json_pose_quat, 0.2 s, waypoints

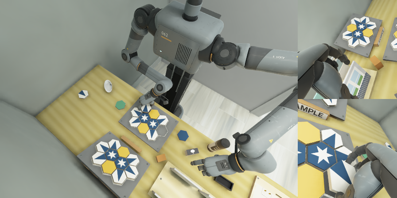R 324 -27 955, 0 -1 -100, 80 -60 1, 40, tips 17 9 119, 27 86 120, 6 45 64, -14 43 57. L 466 399 1168, 3 -5 -100, -77 64 -5, 53, tips 17 0 124, 28 -94 125, 6 -44 75, -13 -40 67. Base. Camera 649 210 1845, -39 -26 -89, -60 80 3
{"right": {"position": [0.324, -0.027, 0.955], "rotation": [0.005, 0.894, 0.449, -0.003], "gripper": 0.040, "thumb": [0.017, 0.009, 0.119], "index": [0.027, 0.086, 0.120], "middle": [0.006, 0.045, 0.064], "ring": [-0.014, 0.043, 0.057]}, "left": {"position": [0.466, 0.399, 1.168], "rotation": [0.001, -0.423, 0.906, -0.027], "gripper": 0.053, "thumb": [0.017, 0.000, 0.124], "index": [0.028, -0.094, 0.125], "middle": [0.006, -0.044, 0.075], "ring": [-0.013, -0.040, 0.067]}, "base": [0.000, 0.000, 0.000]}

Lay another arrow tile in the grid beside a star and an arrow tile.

{"right": {"position": [0.323, -0.027, 0.955], "rotation": [0.025, 0.894, 0.446, 0.012], "gripper": 0.025, "thumb": [0.018, 0.016, 0.118], "index": [0.026, 0.076, 0.119], "middle": [0.006, 0.044, 0.065], "ring": [-0.013, 0.043, 0.057]}, "left": {"position": [0.466, 0.400, 1.168], "gripper": 0.052, "index": [0.027, -0.094, 0.124], "middle": [0.006, -0.044, 0.074], "ring": [-0.013, -0.040, 0.066]}}
